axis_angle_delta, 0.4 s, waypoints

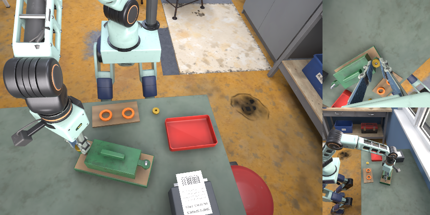R 555 -139 112, 0 0 -100, -58 -82 0, 25. Base. Camera 798 14 660, -53 15 -84, 13 99 9

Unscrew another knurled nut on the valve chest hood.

position: 0.2 -0.2 0.2; rotation: -0.01 0.00 1.00 51.7; gripper: 0.0
base: 0.0 0.0 0.0
